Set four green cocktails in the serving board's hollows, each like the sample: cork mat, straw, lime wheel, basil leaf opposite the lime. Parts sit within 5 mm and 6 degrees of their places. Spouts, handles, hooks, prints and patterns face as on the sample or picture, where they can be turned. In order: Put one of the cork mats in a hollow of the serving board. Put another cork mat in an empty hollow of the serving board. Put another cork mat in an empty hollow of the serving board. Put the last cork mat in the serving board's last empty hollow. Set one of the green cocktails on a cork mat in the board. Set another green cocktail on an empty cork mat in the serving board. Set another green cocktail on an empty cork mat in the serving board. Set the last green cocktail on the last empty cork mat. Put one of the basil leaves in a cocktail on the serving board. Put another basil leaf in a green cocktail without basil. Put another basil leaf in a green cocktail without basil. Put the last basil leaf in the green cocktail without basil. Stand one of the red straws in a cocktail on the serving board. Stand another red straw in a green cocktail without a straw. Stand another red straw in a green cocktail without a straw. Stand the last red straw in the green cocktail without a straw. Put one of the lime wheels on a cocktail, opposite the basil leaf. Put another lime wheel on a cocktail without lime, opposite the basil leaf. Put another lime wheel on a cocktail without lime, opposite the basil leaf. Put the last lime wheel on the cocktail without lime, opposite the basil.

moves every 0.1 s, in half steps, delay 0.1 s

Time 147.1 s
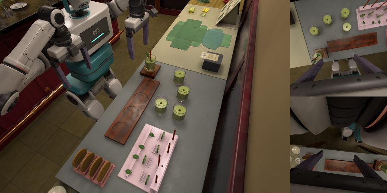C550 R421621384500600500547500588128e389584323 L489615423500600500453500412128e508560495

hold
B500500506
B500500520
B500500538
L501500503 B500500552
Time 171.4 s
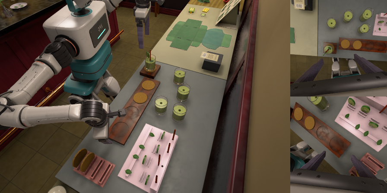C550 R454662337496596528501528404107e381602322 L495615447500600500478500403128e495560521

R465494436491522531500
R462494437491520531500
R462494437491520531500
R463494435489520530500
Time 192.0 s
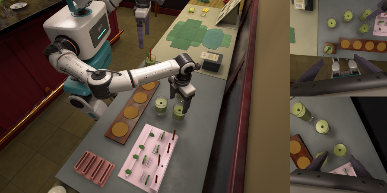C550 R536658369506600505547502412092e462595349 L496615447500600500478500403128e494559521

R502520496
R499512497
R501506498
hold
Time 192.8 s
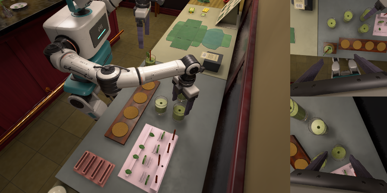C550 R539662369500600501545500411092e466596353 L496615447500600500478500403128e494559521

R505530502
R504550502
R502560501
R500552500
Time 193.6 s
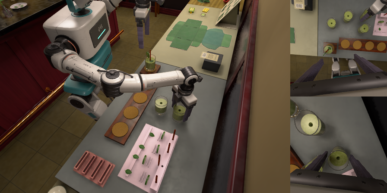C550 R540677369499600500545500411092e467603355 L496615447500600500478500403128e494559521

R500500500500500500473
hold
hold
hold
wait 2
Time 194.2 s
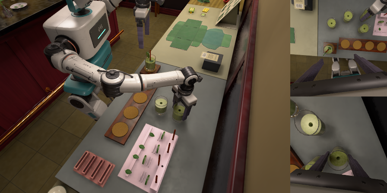C550 R540677369499600500545500411071e467603355 L496615447500600500478500403128e494559521

hold
R500500500500500500493
R500490500
R500474500
R496450498
R489430495
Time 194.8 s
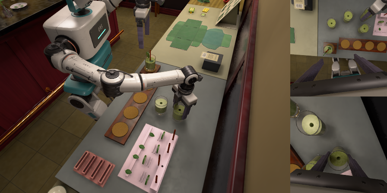C550 R540675369499600500545500411071e467602355 L496615447500600500478500403128e494559521

R472430483
R450446469
R430468455
R414482448
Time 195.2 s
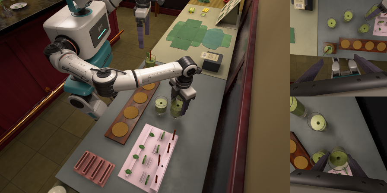C550 R534662366500600500545500411071e461596347 L496615447500600500478500403128e494559521

R406490445
R406492445
R404496450
R402500460
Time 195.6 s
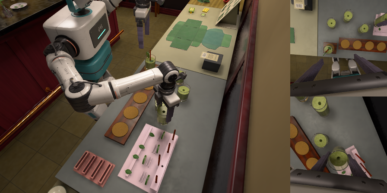C550 R515659354500600500545500411071e443595331 L496615447500600500478500403128e494559521

R399506476
R396512493
R392518502
R391518504
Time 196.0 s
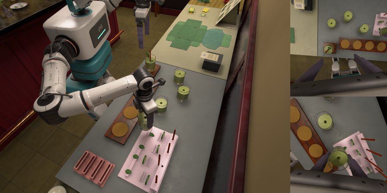C550 R493660349500600500545500411071e423597322 L496615447500600500478500403128e494559521

R396518506
R403520507
R419520505
R445518501
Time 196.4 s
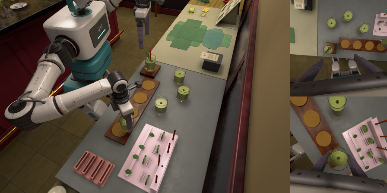C550 R470664350500600500545500411071e402600319 L496615447500600500478500403128e494559521

R470514499
R487512499
hold
hold
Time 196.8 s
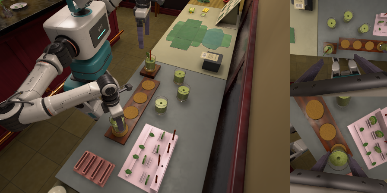C550 R462668350500600500545500411071e394600319 L496615447500600500478500403128e494559521

hold
R502510501
R502518501
R501518503
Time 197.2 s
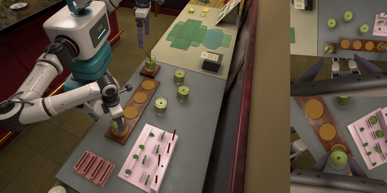C550 R462668350500600500545500411071e394601319 L496615447500600500478500403128e494559521

R502514501501500498520
R500508500
hold
hold
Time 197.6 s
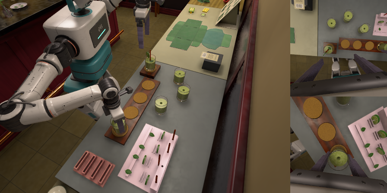C550 R462672350500600500545500411071e394601319 L496615447500600500478500403128e494559521

hold
hold
R500498500
R500484500
R500466500
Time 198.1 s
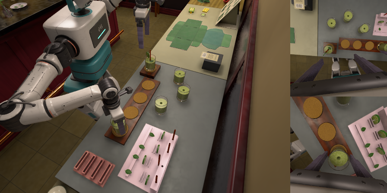C550 R462672350500600500545500411091e394601319 L496615447500600500478500403128e494559521

R502442501
R508426506499500502500
R526432516498500504500e547482497
R545448527498500504500e575476499 Le503504499
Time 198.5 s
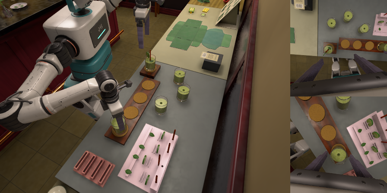C550 R463660350500600500545500411091e395600319 L495615447500600500478500403128e494559521

R566468538498500505500
R580484547495500506500
R586496552495500506500
R588502553497500507500
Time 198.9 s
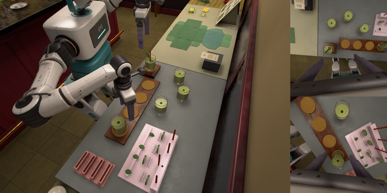C550 R476652358496600498545500411091e416595321 L496615447500600500478500403128e495560521

R588508553497500507500
R588514553496500505500
R586520552496500505500e595496558
R585524549498500505500e592496568
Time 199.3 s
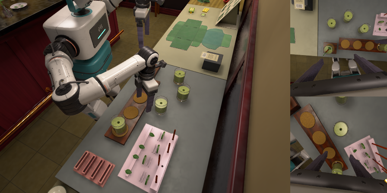C550 R496654370490599495545500411091e441593330 L496615447500600500478500403128e495560521

R581526545498500505500
R568526539497498503500
R546524525
R526522511498500499500
